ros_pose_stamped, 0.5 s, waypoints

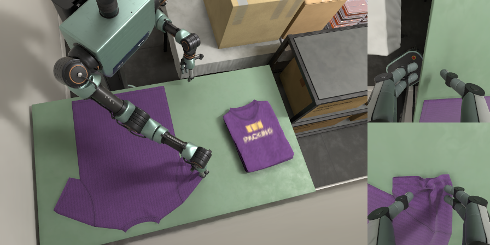R 611 -155 40, 3 2 -100, 99 -13 3, 61, tips 0 -40 145, 12 39 147, -12 39 147. L 283 232 47, 13 -16 -98, 81 -55 20, 45, tips 0 32 145, 12 -30 147, -12 -30 147. Base. Camera 611 -436 1364, -13 31 -94, 81 58 8
right_pose: {position: {x: 0.6105, y: -0.1554, z: 0.0395}, orientation: {x: 0.750, y: 0.661, z: 0.016, w: 0.003}}
right_gripper: {position: 0.0612}
right_thumb: {thumb_x: 0.0000, thumb_y: -0.0397, thumb_z: 0.1452}
right_index: {index_x: 0.0115, index_y: 0.0386, index_z: 0.1472}
right_middle: {middle_x: -0.0115, middle_y: 0.0387, middle_z: 0.1472}
left_pose: {position: {x: 0.2825, y: 0.2317, z: 0.0467}, orientation: {x: 0.879, y: 0.466, z: 0.020, w: 0.101}}
left_gripper: {position: 0.0448}
left_thumb: {thumb_x: 0.0000, thumb_y: 0.0317, thumb_z: 0.1454}
left_index: {index_x: 0.0115, index_y: -0.0302, index_z: 0.1469}
left_middle: {middle_x: -0.0115, middle_y: -0.0302, middle_z: 0.1469}
base: {forward: 0.0000, left: 0.0000, turn_left: 0.000}

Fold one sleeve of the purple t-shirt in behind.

right_pose: {position: {x: 0.6119, y: -0.1525, z: 0.0257}, orientation: {x: 0.750, y: 0.661, z: 0.004, w: 0.006}}
right_gripper: {position: 0.0606}
right_thumb: {thumb_x: 0.0000, thumb_y: -0.0401, thumb_z: 0.1452}
right_index: {index_x: 0.0115, index_y: 0.0382, index_z: 0.1472}
right_middle: {middle_x: -0.0115, middle_y: 0.0389, middle_z: 0.1471}
left_gripper: {position: 0.0451}
left_thumb: {thumb_x: 0.0000, thumb_y: 0.0309, thumb_z: 0.1454}
left_index: {index_x: 0.0115, index_y: -0.0305, index_z: 0.1470}
left_middle: {middle_x: -0.0115, middle_y: -0.0305, middle_z: 0.1470}
base: {forward: 0.0001, left: 0.0000, turn_left: 0.000}
